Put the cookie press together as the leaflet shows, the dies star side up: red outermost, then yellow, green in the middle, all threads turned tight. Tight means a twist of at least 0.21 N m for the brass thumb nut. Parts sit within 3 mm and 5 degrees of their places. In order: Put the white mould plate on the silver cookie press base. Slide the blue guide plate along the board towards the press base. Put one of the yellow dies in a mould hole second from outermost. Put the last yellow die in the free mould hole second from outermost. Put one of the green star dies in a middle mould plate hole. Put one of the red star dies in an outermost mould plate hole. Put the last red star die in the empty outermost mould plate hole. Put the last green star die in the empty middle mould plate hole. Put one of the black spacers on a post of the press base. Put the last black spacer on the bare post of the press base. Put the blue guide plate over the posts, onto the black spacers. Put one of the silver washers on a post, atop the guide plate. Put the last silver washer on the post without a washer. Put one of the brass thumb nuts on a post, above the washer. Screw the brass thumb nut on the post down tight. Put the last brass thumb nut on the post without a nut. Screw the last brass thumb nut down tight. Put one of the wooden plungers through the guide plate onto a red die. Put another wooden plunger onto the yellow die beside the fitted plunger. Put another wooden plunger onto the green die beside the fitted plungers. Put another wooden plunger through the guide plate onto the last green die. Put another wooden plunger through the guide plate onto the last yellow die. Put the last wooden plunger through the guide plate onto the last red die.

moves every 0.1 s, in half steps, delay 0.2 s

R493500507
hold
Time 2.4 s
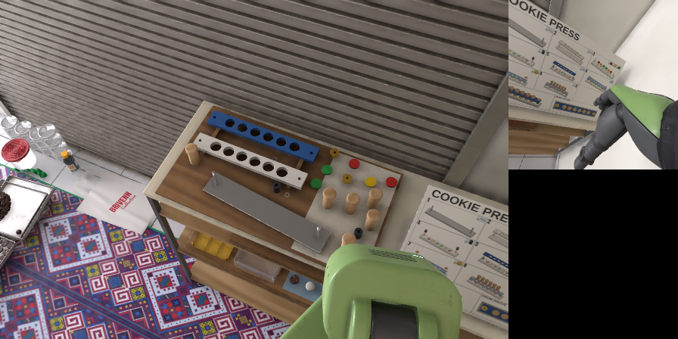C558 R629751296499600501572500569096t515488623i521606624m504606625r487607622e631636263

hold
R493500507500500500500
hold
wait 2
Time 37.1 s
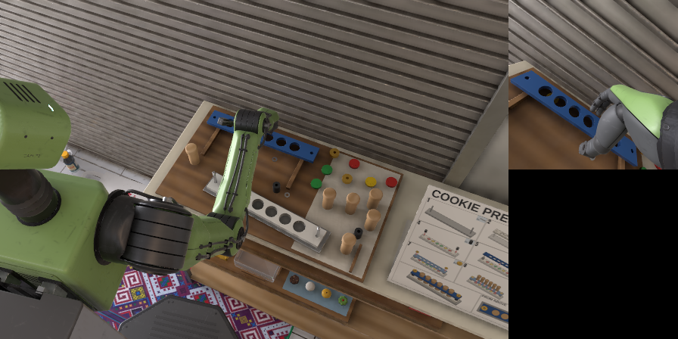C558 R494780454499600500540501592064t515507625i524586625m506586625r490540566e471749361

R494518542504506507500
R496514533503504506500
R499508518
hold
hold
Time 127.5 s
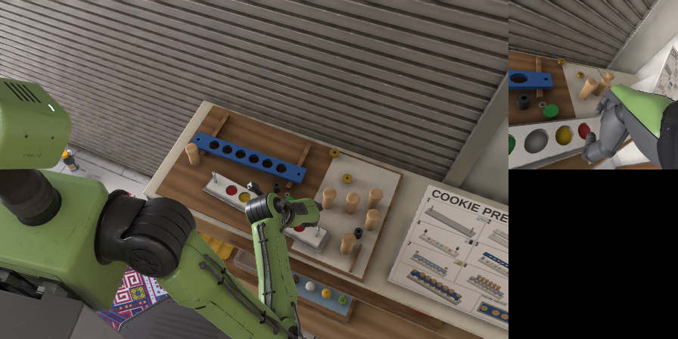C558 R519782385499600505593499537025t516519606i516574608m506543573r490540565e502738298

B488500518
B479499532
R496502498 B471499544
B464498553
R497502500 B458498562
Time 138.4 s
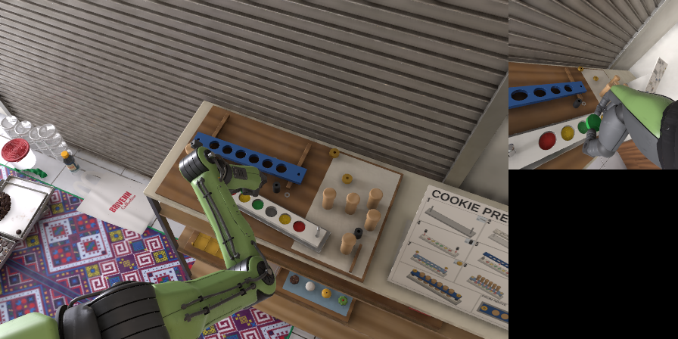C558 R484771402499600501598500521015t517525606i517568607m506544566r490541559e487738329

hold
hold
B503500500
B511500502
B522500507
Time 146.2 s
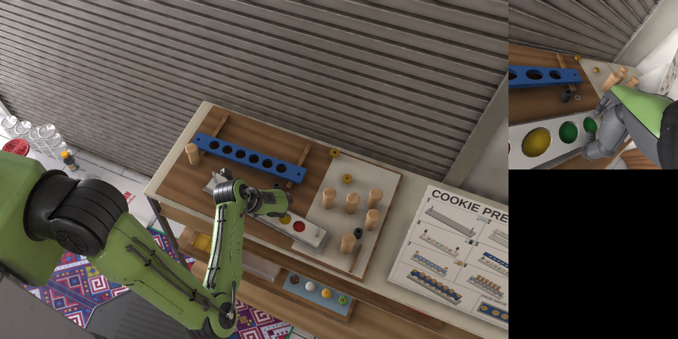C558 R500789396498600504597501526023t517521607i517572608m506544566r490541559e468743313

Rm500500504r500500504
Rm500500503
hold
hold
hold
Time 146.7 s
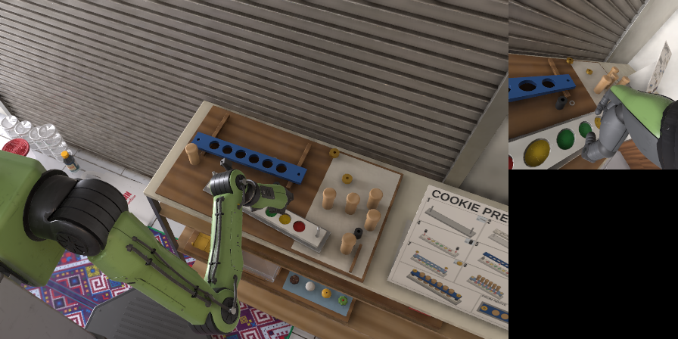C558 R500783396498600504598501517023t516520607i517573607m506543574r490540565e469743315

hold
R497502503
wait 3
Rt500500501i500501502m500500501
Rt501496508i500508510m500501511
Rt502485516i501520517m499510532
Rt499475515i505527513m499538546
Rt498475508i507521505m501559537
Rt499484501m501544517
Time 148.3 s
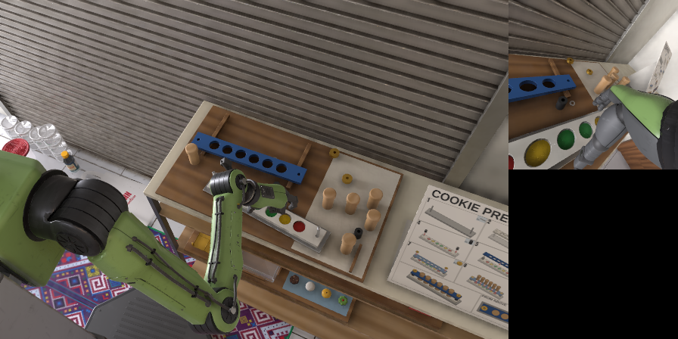C558 R500783396498600504598501517096t515489623i524606624m506603625r490540566e469743315

R503504527504500501500t500508501i500497501m500496500
R509506553511498502500t500516501i500488501m500487500
R512504572517498502500t500515501m500487500
R512502577519498503500t500513500i500490499m500487500
R508500566514498502500t500513500i500490499m500488500
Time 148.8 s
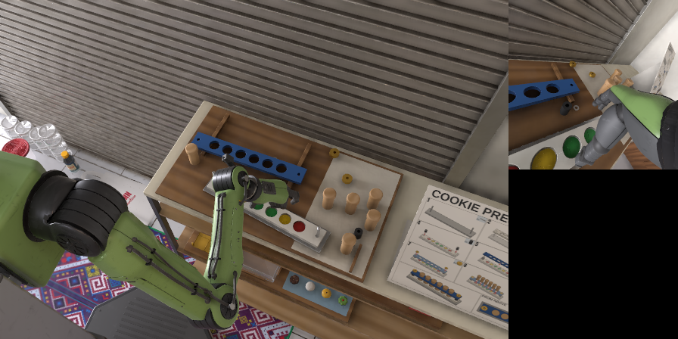C558 R501783402497600508598501518089t515496624i523600626m506601625r490540566e468744319

R504498546511498499500t500514500i500488500m500488500
R503500524508498499500t500514500i500487500m500488500
Rt500510500i500487500m500488500
R499502502500500500500t500502500i500488500m500489500
R497502500t500502500i500495500m500495500
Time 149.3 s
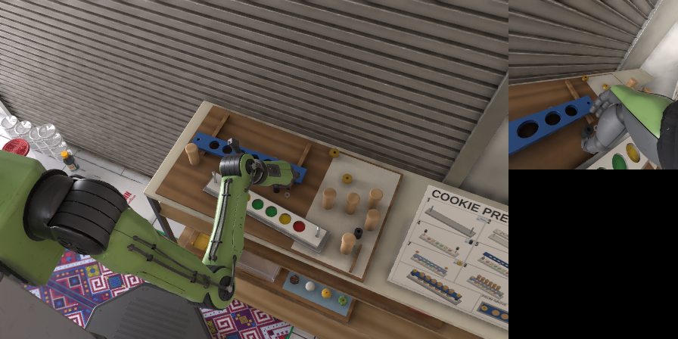C558 R503782417495598520598501520048t515518624i523581625m506580625r490540566e466747329

Rt500499500i500501500m501500500
Rt500505499i500499500m500499500r500500499
Rt500502500m500498500r500500501
Rt500503500i500498500r499500500
R499506502t500499500m501500500r500500501
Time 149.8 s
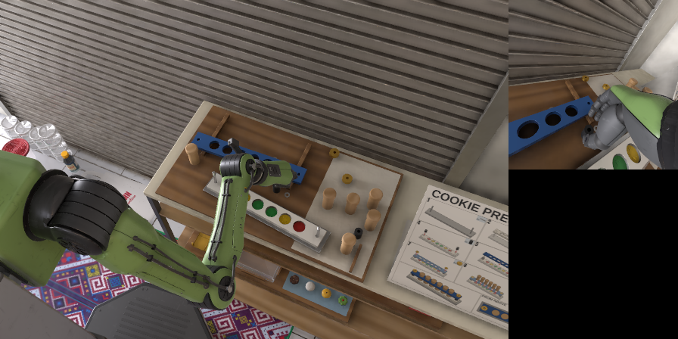C558 R503782417495598520598501520034t515523624i523572625m506572625r490540565e466747329

R500518500500496500500t500504500i500498500m500498500r500500499
R503530500500494500500t500499500i500499500m500499500r500500501
R501536498500492500500t500499500
R500534500500492500500m500501500
R500520500
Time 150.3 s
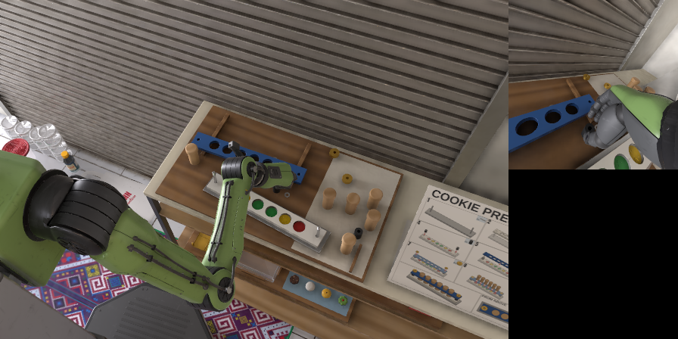C558 R504785417495598520597500523028t515526624i523569625m506569625r490540566e466747329

Rr500500499
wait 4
R497502500500500500500
hold
hold
hold
R499504502t500504500i500496500m500495500
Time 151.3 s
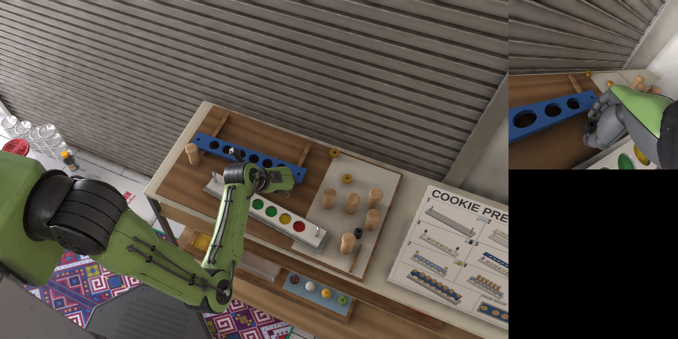C558 R504789416495598520597500526030t515524624i523569625m506570625r490540566e465748328

hold
Rt500504500i500495500m500495500
R499502502t500504500i500495500m500495500
Ri500495500m500495500
Rt500503500i500495500m500495500
Rt500499500i501500500m500495500
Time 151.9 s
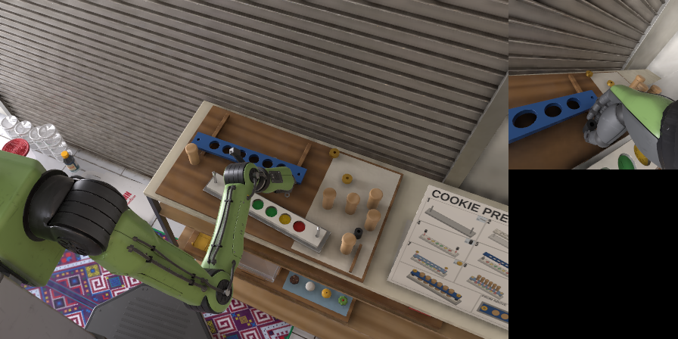C558 R504789417495598520597500526018t515529624i523563625m506562625r490540566e465748328

Rt500503499i500499499m500499499
Rt501508498i499497499m500499499r500500498
Rr500500497
R490492502t500505499r500500497
R475472507500498500500m500498499r500500497
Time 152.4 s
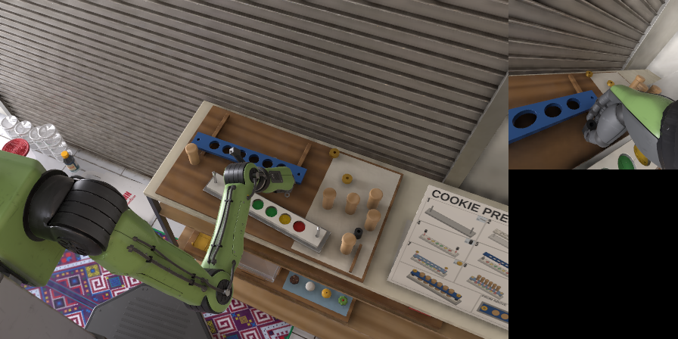C558 R504789417495598520597500526016t515530624i524561625m506560625r490540565e465748328

R453462514499492502500t500505499r500500497
R429462517497482503500
R415464518497476503500r500501498
R409464516499472502500t500506499i500496499m500497499r500501498
R410462511499470502500t501507499r500501498
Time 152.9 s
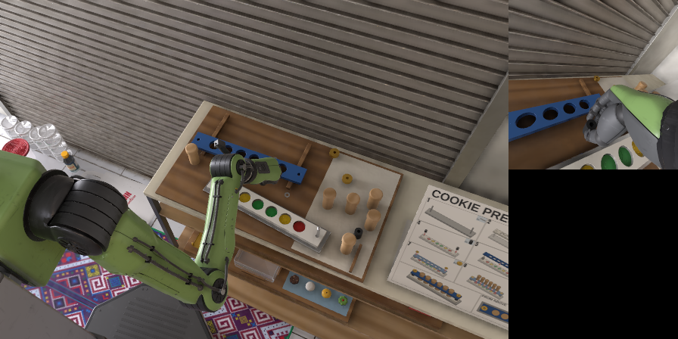C558 R492781419492598518594502535015t515530624i523561626m506560625r490541560e462749329

R413458508500470500500t501508498r500501498
R414456504500470500500r500501498
R416458501501470498500t501509497i499494498m499495498
R432474499503474500500
R452500497503480500500
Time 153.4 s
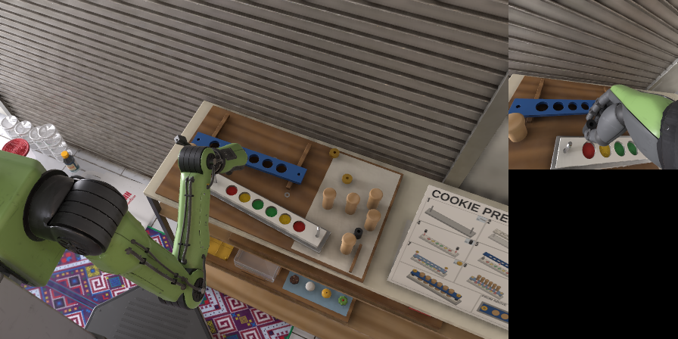C558 R469768421487598515580502560015t515531624i524561626m507560625r490542557e449755332

R473514497500488500500
R489510501
hold
R497504503502500501500
hold
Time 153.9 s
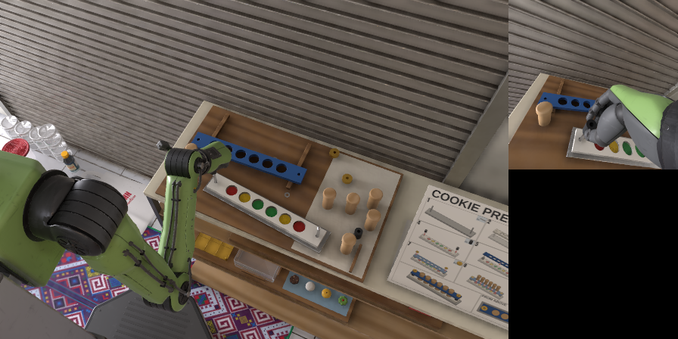C558 R460767420486598514572501569014t515531624i524560625m506559625r490543557e441757332

hold
hold
R501504498
R501506498
R501506498500500500500
hold
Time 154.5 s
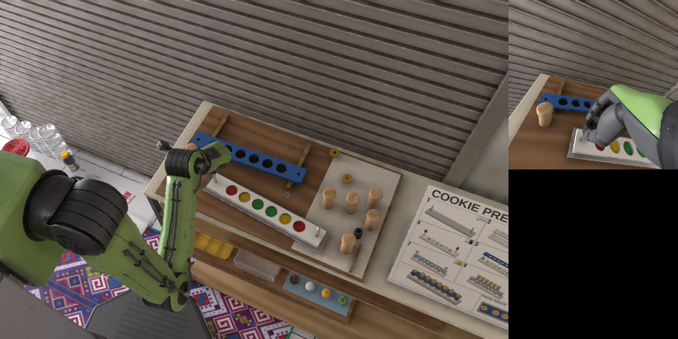C558 R460768420485598515572500569014t515531624i524560625m506559625r490543557e440757331

R500506500
R500510500m500497499r500501499
R500512500
R500512500
hold
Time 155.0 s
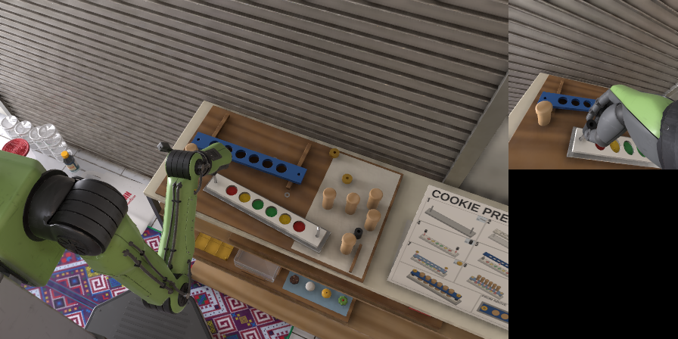C558 R461769420485598515572500569014t515531624i524560625m506559625r490543556e440757330

R499504502
hold
hold
hold
R499518502498496499500
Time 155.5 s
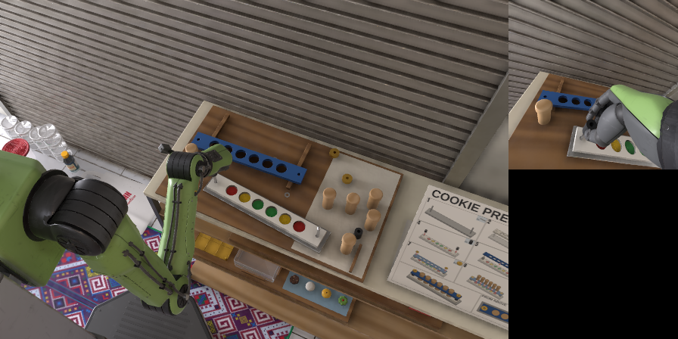C558 R461770420485598515572500569014t515531624i524560625m506559625r490543556e440757330

R499534502497494497500
R498542499498494499500
R498544499
R500542500500498500500
R499534502500498500500
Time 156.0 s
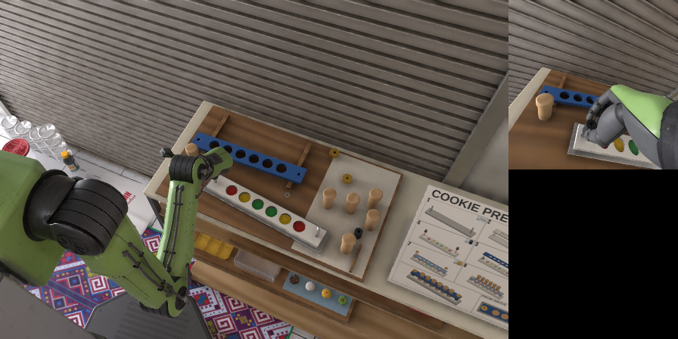C558 R461776420486598513570500572014t515531624i524560625m506559625r490543556e439757328

R497520500
hold
hold
R500502500
hold
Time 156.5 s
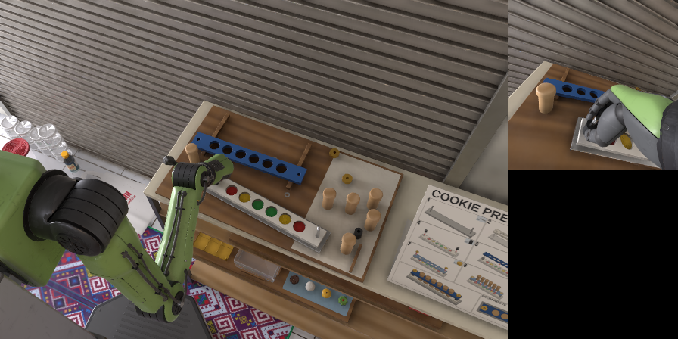C558 R461783420486598513569500573014t515531624i524560625m506560625r490543556e437757326

hold
R500502500
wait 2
Rt501507499i499495499m500497499
Rt500502500i500498500m500499500
Rt500499500i500501500m500501500
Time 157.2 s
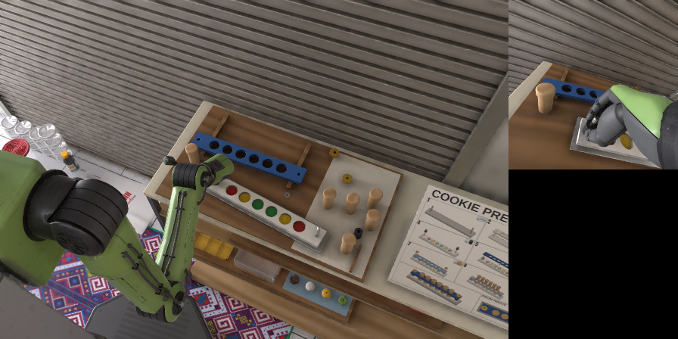C558 R461782420486598513569500573014t515531624i524560625m506559625r490543556e438757326

Rt500498500i500503500m500502500
Rt500497500i500504500m500504500
Rt500496500i500504500m500505500
Ri500506500m500507500r500498504
Rr500497506
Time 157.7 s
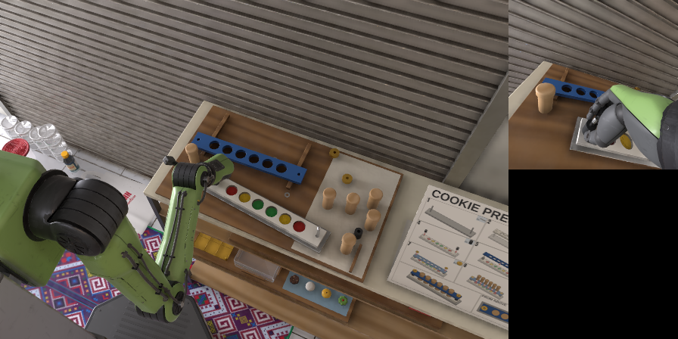C558 R461782420486598513569500573021t515527624i524564626m506563625r490543556e438757326

Rr500497507
Rr500499506
Rm500501500r500500504
hold
R500498500i499500500r500500501
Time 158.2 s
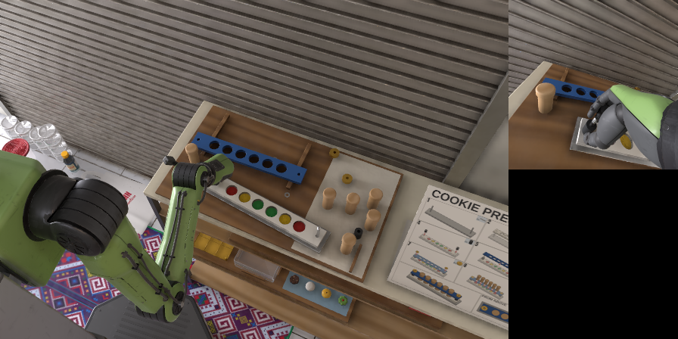C558 R461782420486598513569500573029t514525624i524569626m506569625r490540564e438757326

R500472500500502500500
R499442502500504500500
R500418503500506500500
R509412505497510500500
R538438512489522504500
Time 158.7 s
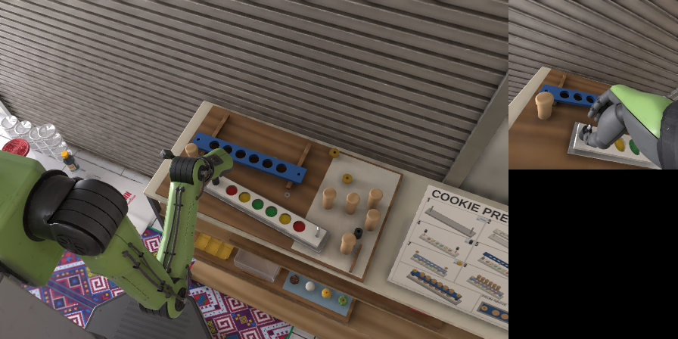C558 R461773420486598513570500571030t514525624i523569626m506569625r490540566e439757328

R568472517482534505500
R586508517482538505500
R594532514482540505500
R597536505482542503500
R600530498486542501500
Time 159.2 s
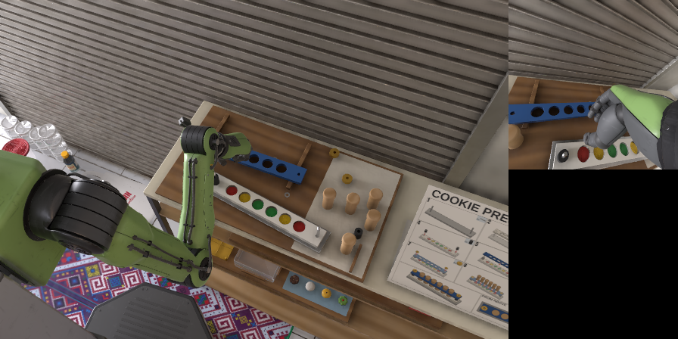C558 R476764423485599505586511549030t514525624i523569626m506569625r490540566e452753344

R603526492487544499500
R604522485487544499500
R603516476489546498500
R601510469490546496500
R598504464490546496500
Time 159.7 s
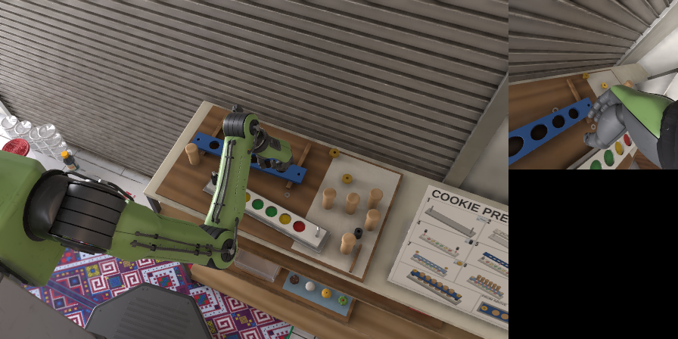C558 R504771422484599498598516508030t514525624i523569626m506569625r490540566e467745352

R596500457490548496500
R593496452491548495500
R590492446492548493500
R585488439492548493500
R579486434492548493500
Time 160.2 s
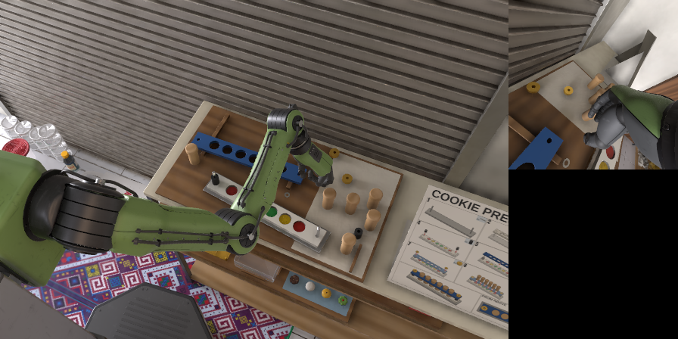C558 R530771411485599496592512462030t514525624i523569626m506569625r490540566e479735356

R572484430492550493500
R568484426492550493500
R562492421492548493500
R554506420494542492500
R537540440495520493500
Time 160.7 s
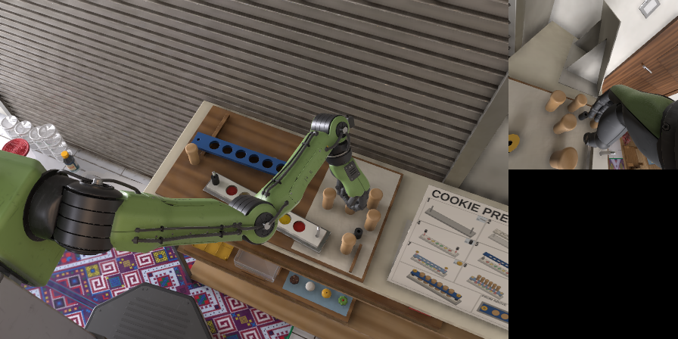C558 R551767392488599496564504423030t514525624i523569626m506569625r490540566e490723358

R519570463497496497500
R506572484498482499500
R501554498498478499500
R499530502500486500500
R499512502
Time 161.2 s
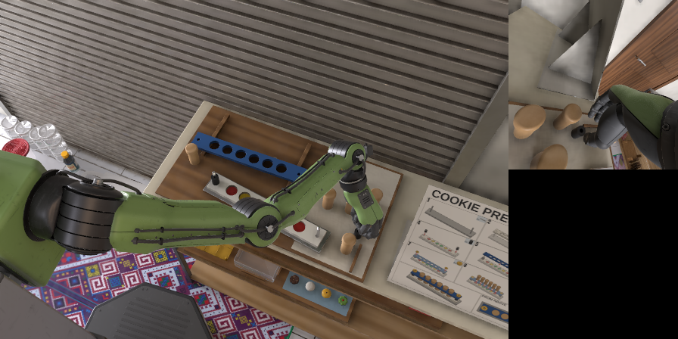C558 R559780380491599494560500420030t514525624i523569626m506569625r490540566e492722356

R500504503501498498500
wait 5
R502502501
hold
hold
R502516501500490500500
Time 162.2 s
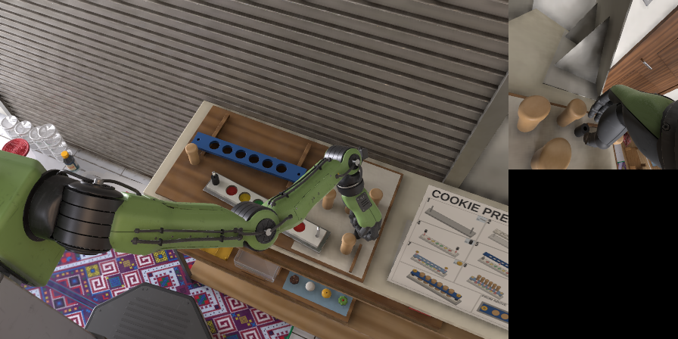C558 R559782380492599494563500423030t514525624i523569626m506569625r490540566e491724354

R502532501500482500500
R502538501500480500500
R502532501500482500500
R500520503500490500500
hold
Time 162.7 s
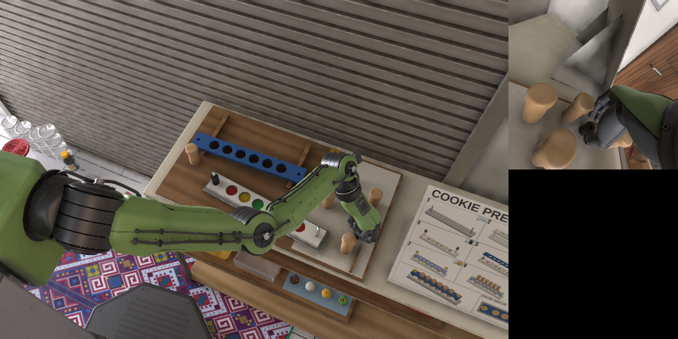C558 R559788380493599492572500431030t514525624i523569626m506569625r490540566e489726353

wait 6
Rt501505500i500494500m500495500
hold
Rt500505500i500494500m500495500
Rt500504500i500494500m500495500
Rt500504500i500494500m500495500
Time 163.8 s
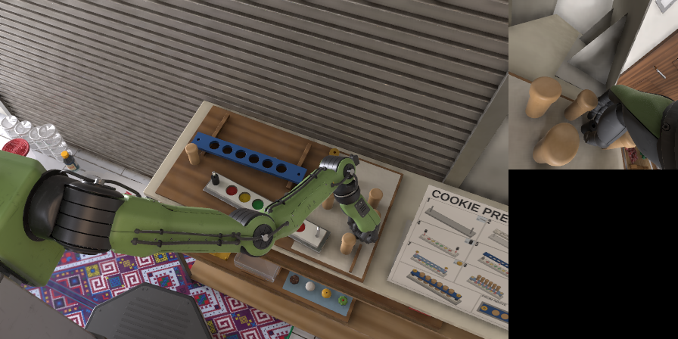C558 R559790380493599492574500433022t515528624i523565626m506566625r490540566e489727352

Rt500502500i500494500m500494500
R502504501i500498499m500499499
Rt501507498i500497498m500498498r500500499
Rt501511497i499497498m500497498r500500497
hold
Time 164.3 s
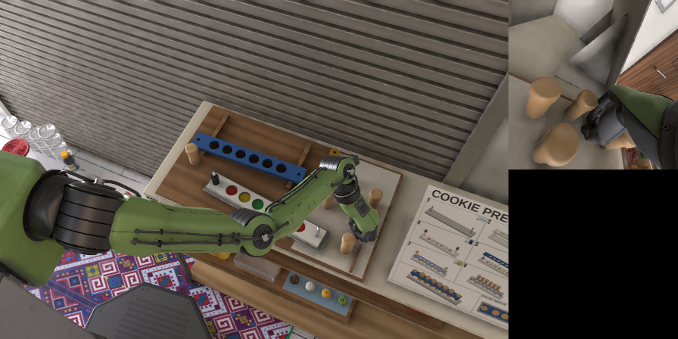C558 R559789380493599492574500433015t515529625i524558626m506561626r490540566e489727352

R500488503500506500500i499495499m500495499r500500497
R500464503500520500500r500500497
R499440513500524500500m500495498
R495426527502518501500r500501497
R486426543502502504500
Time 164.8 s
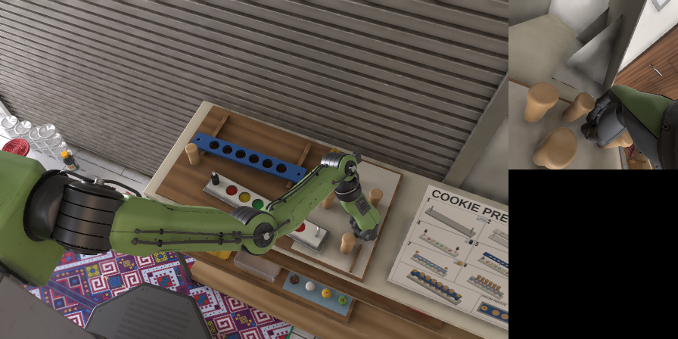C558 R559786381492599493569500428014t515531624i524559626m506562626r490540561e490725353

R480438557503482505500
R477454560503470505500r500501498
R475462558503466505500
R475466555503464503500
R474468551502464501500r500501498
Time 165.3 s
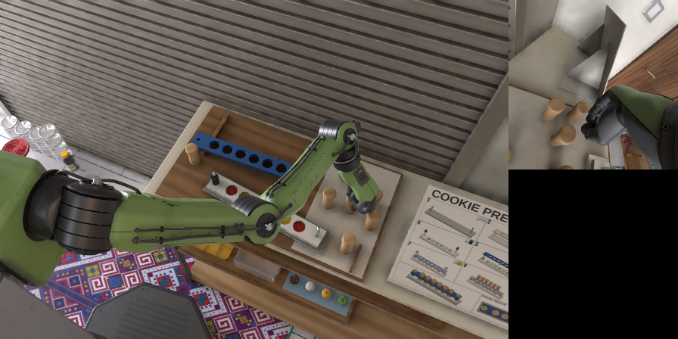C558 R555768393489599495573504432014t515531624i524558626m506561626r490542558e491722357

R472474547502466501500
R472480544502468501500
R477490533502476501500
R488498516500488500500
hold
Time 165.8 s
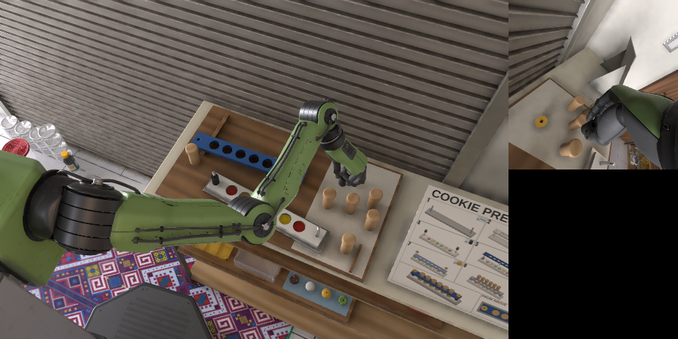C558 R547759406490599493591507459014t515531624i524558626m506561626r490543555e489724358

R502502501
hold
B496500495
B483500481
B469501463
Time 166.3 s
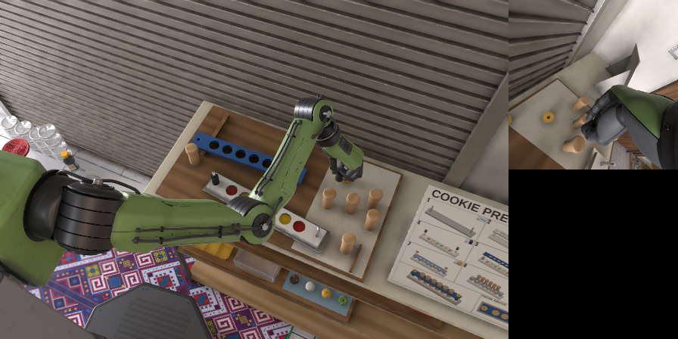C558 R546759408490599493593507464014t515531624i524558626m506561626r490543555e488725358

B460502452
R500496487 B460502453
B469501465
R499504512 B486500484
R500506519
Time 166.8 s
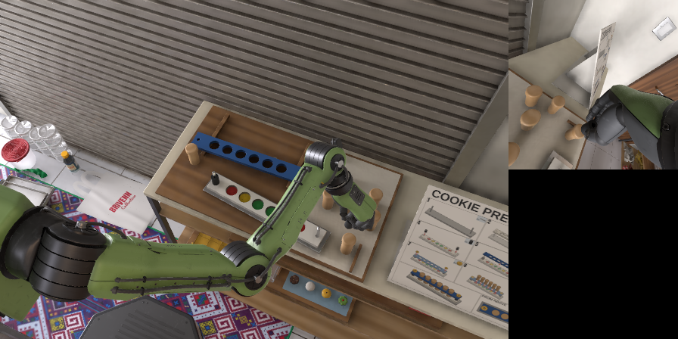C558 R549758369489599495587507452014t515531624i524558626m506561626r490543555e485725329

hold
hold
hold
hold
hold
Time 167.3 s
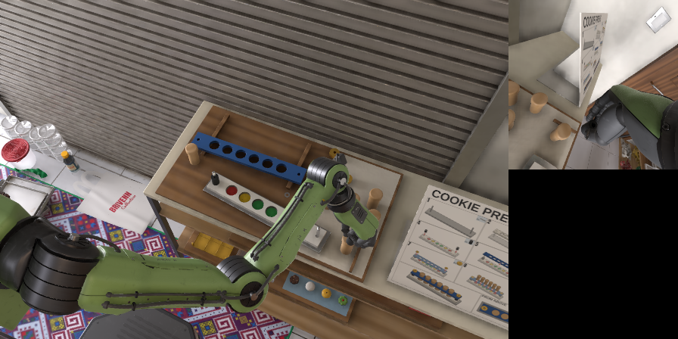C558 R549759363489599494586507450014t515531624i524558626m506561626r490543555e484725323

hold
hold
hold
R488494511499486497500
R477494528499470497500
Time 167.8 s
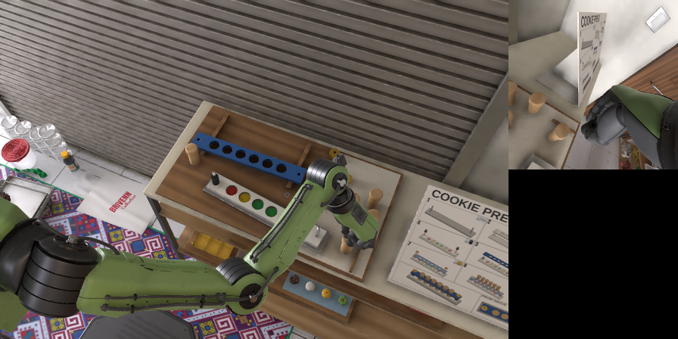C558 R549759362489599495586507450014t515531624i524558626m506561626r490543555e484725323

R465512541498456496500
R453532548499448494500
R447540547499444494500
R444538545500446493500
R451530537501458494500
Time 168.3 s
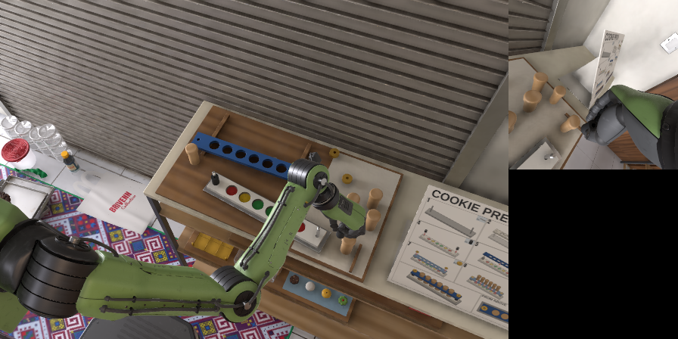C558 R542761370495599491598503478014t515531624i524558626m506561626r490543555e479731319

R461522528500470496500
R480512516501484498500
R493508507500496500500
R500504504
hold
